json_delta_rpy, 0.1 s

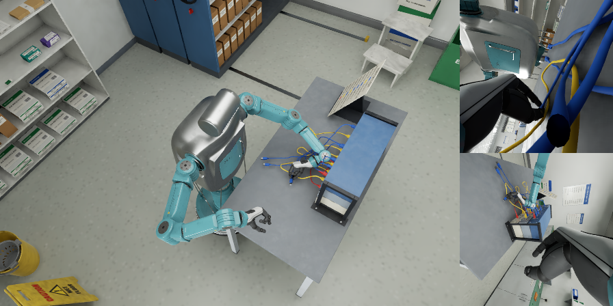R 513 -270 1191, 65 0 -76, 1 100 1, 14, tips 15 26 124, 15 68 126, 6 44 74. L 428 174 818, -5 -64 -76, 85 37 -37, 0, tips 15 -37 124, 16 -59 125, 6 -44 74. Base. Camera 734 -658 2526, -36 39 -85, 82 57 -9

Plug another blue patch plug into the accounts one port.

{"left": {"thumb": {"thumb_x": 0.2, "thumb_y": -1.4, "thumb_z": 0.1}}}
